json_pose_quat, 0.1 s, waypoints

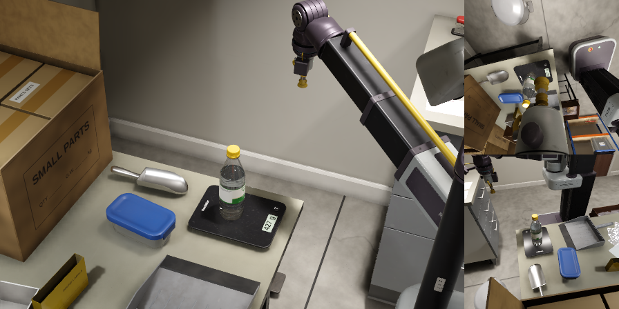R 523 557 328, 0 0 -100, 0 -100 0, 40. Camera -874 255 1306, 72 25 -65, 34 -94 2
{"arm": {"position": [0.523, 0.557, 0.328], "rotation": [0.000, 1.000, 0.000, 0.000], "gripper": 0.040}}

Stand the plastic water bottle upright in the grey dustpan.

{"arm": {"position": [0.506, 0.567, 0.324]}}
